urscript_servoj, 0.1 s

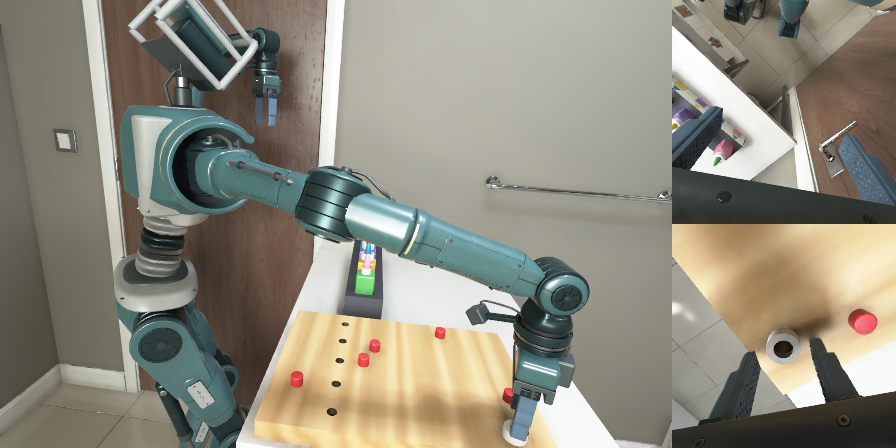R joints 95 76 -118 46 -72 74 -159, 380 -696 72, 0 0 -100, 80 60 0, 48. L joints -17 140 65 115 149 -95 65, 266 147 427, 0 0 -100, 0 100 0, 110. Torso joints 441. Base. Camera -86 -946 479, 47 83 -29, 88 -47 7
servoj([1.6603, 1.3193, -2.0670, 0.8048, -1.2608, 1.2949, -2.7817]) # right
rq_move(144) # right
servoj([-0.2924, 2.4503, 1.1382, 2.0052, 2.5973, -1.6501, 1.1339]) # left
rq_move(0) # left
set_torso([0.441])
set_base([0.000, 0.000, 0.0000])

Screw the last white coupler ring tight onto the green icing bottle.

servoj([1.6078, 1.3023, -2.0653, 0.7795, -1.2250, 1.2610, -2.7974]) # right
